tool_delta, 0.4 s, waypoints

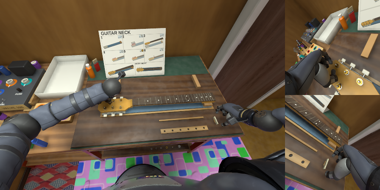R 406 587 278, 0 100 0, -7 0 100, 36, tips 15 11 125, 15 82 126, 6 43 74, -10 40 66, -22 39 60. L -207 565 364, 0 100 0, 90 0 -43, 9, tips 18 -30 106, 18 -64 108, 6 -43 74, -10 -40 66, -22 -39 59. Base. Head -9 54. Camera 1492, 0 81 59, 100 0 0

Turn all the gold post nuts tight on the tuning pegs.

R500500500500500500501t500500500i500500500m500500500r500500500l500500500 L469516500500499498501t501500500i499500499m500500500r500500500l500500500 B500500500
